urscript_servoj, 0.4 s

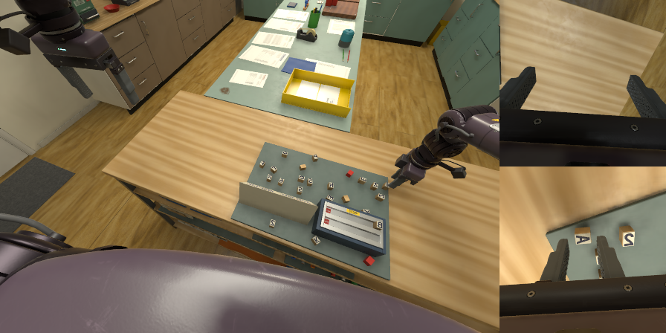R joints 89 50 -112 61 -69 10 37, 550 -437 69, 0 0 -100, -91 42 0, 33. L joints -9 140 12 101 -76 47 117, 432 397 397, 0 0 -100, 0 100 0, 110. Torso joints 823. Base. Camera 125 13 661, 55 10 -83, 19 -98 0
servoj([1.5466, 0.8812, -1.9602, 1.0625, -1.1982, 0.1810, 0.6545]) # right
rq_move(179) # right
servoj([-0.1596, 2.4351, 0.2171, 1.7573, -1.3345, 0.8253, 2.0338]) # left
rq_move(0) # left
set_torso([0.823])
set_base([0.000, 0.000, 0.0000])

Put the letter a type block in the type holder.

servoj([1.5318, 0.8735, -1.9604, 1.0492, -1.1853, 0.1817, 0.6525]) # right
servoj([-0.1619, 2.4362, 0.2177, 1.7557, -1.3340, 0.8261, 2.0337]) # left
set_base([0.000, 0.000, -0.0001])
